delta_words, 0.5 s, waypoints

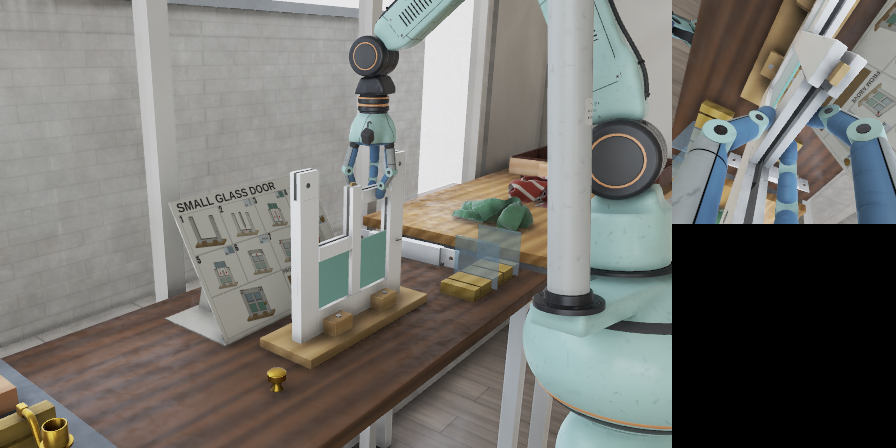R 74 261 1141, 1 100 -1, -77 1 64, 29, tips 0 -16 150, 19 16 147, -19 16 147. Base. Camera 525, 0 28 96, 100 -1 0

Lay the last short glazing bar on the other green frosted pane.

R right 1 down 72 near 1 tipaway 0 close 15t500531482i490478492m511478491 B500500500
